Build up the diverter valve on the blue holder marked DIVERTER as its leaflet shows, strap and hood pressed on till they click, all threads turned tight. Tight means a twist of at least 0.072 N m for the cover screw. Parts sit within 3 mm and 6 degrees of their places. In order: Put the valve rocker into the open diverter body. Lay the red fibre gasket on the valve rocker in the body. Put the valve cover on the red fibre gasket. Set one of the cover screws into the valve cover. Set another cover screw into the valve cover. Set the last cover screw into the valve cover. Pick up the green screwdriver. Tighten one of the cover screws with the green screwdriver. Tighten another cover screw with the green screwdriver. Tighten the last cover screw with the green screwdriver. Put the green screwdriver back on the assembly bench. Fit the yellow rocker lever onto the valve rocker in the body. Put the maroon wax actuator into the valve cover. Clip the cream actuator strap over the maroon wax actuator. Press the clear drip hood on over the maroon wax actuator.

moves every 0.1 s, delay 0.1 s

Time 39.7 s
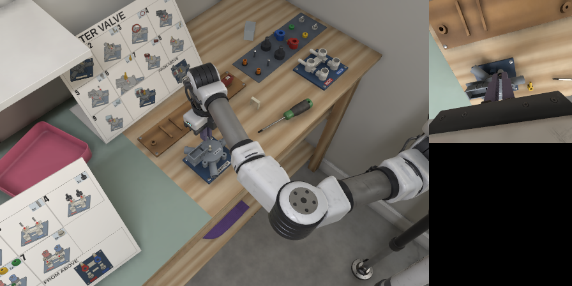C557 R496717395501600501570499572008e540664316

hold
R501500500
hold
R501500501
R500499501
hold
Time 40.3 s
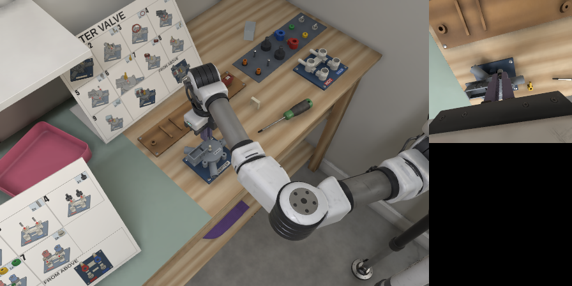C557 R496717395501600501570499572008e540664317

hold
R499500499
hold
hold
hold
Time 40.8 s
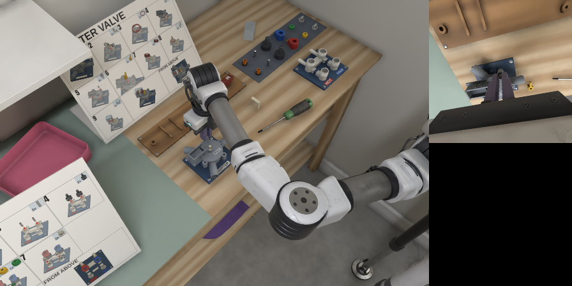C557 R496717395501600501570499572008e540664316

R500501500
R500504500
R501506500
R501505500
hold
R500500500
hold
